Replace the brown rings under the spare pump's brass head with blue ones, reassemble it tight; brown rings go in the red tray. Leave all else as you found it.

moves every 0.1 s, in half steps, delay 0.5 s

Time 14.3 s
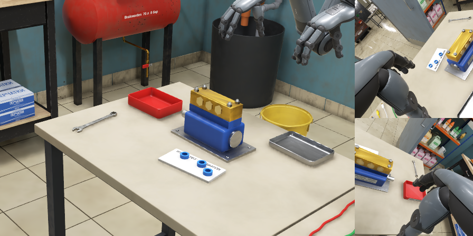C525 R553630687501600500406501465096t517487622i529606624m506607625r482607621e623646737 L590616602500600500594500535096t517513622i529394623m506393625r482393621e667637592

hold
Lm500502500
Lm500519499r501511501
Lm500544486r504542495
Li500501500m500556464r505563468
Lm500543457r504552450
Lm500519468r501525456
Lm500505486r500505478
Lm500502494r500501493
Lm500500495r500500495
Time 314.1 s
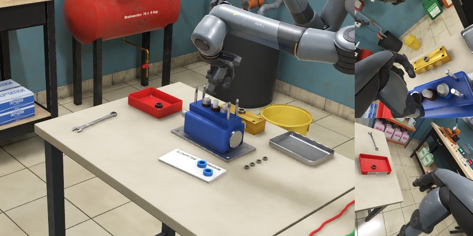C525 R546630732501600500400501501096t517487622i529606623m506607625r482607621e630646753 L531658635488599507454501411019t518478607i526429609m506456574r487460567e604604579

L500516500
L500532500
L500540500
L500536500
L501524502
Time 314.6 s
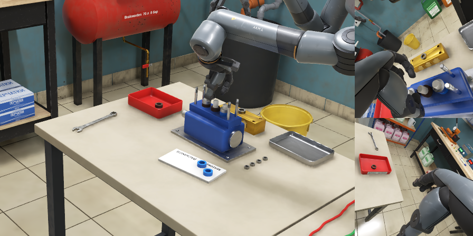C525 R546630732501600500400501501096t517487622i529606623m506607625r482607621e630646753 L531661635488599507454500411019t518478607i526429609m506456574r487460567e604605580

L500512500
L500504500
hold
Lt500498500i500503500
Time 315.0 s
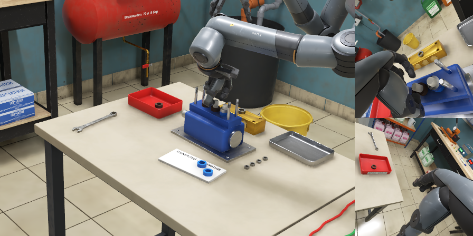C525 R546630732501600500400501501096t517487622i529606623m506607625r482607621e630646753 L530667635488599507454500411019t518478607i526429609m506456574r487460567e604607582

Lt499496500i499505500
hold
Lt500497500i500505500
Lt500498500i499505500
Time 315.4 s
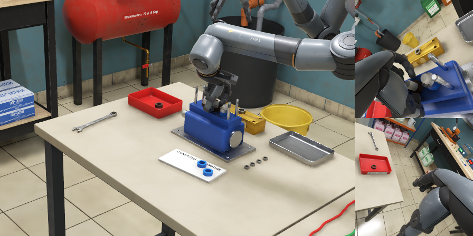C525 R546630732501600500400501501096t517487622i529606623m506607625r482607621e630646753 L530670635488599507454500411019t518478607i526429609m506456574r487460567e604609583

Lt500503500i499505500
Li499505500
Lt500499500i500501499
Lt501495499i500503498m500500497r500500497
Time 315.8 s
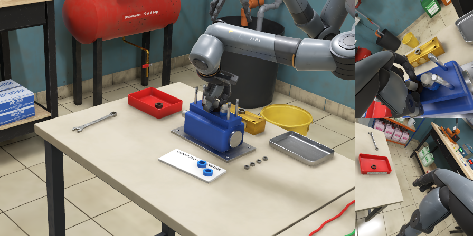C525 R546630732501600500400501501096t517487622i529606623m506607625r482607621e630646753 L530670635488599507454500411013t517475607i526434609m506456574r487460567e604609583

Li500502498
Li500503499m500500497r500500497
Lm500500497r500500497
Lm500500497r500500497
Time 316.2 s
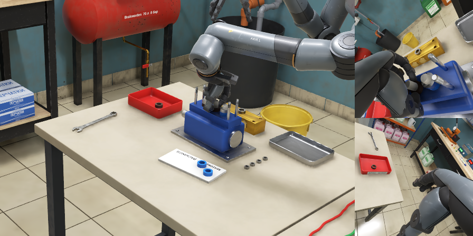C525 R546630732501600500400501501096t517487622i529606623m506607625r482607621e630646753 L531670635488599507454500411013t517476607i525438609m506456574r487460567e604609583

Lm500500497r500500497
Lt500499500i500503499r500499498
hold
L500498500r500499500
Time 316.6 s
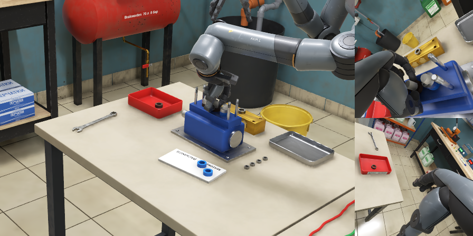C525 R546630732501600500400501501096t517487622i529606623m506607625r482607621e630646753 L530670635488599507454500411010t517473607i525438609m506456571r487460564e604609583

L500494500i500504498
L500488500i500503499
L500482500
L500478500
L500474500m500500501r500500501
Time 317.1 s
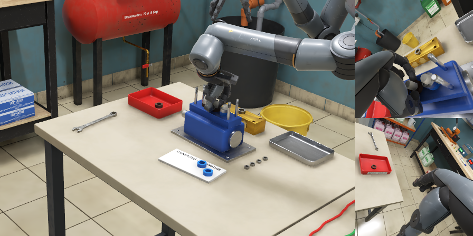C525 R546630732501600500400501501096t517487622i529606623m506607625r482607621e630646753 L531670635488599507454500411010t517473608i525438609m506456568r487459560e604609582

L500472500
L500468500e497482490
L496458505500496500500
L489450513499488498500
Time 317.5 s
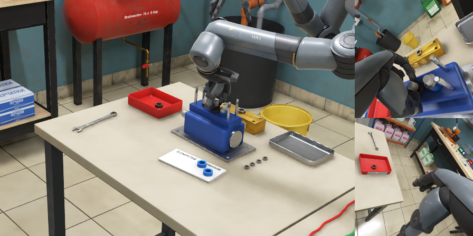C525 R546630732501600500400501501096t517487622i529606623m506607625r482607621e630646753 L531668635488599507454500411009t517473608i525438609m506456568r487459560e604608582

L476460533500468496500
L463476551500450496500
L456490559500442496500
L453498561500438496500t501499498
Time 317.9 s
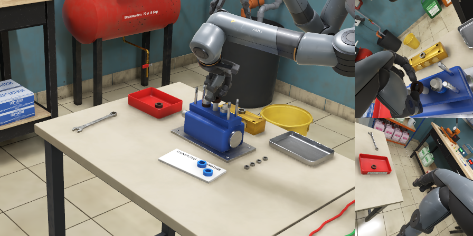C525 R546630732501600500400501501096t517487622i529606623m506607625r482607621e630646753 L531662635487599507454500411009t517473608i525438609m506456569r487459561e604605580

L453506561498438497500t501498498i500504498m500500499r500500499
L454514563501438497500m500500498r500500498
L453526561501440497500t500497499m500500497
L452538559501440497500i499505498m500500497r500499498
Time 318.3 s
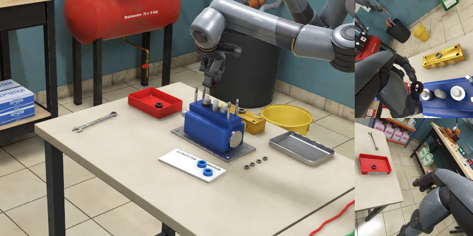C525 R547630732501600500400501501096t517487622i529606623m506607625r482607621e630646753 L526654641489599503475501403009t517473608i525438609m506456569r487459561e602603581

L452550559502438499500t500497498m500500497r500499498
L455558560503438501500r500499498
L455562560503440501500m500499498
L455562560503438498500
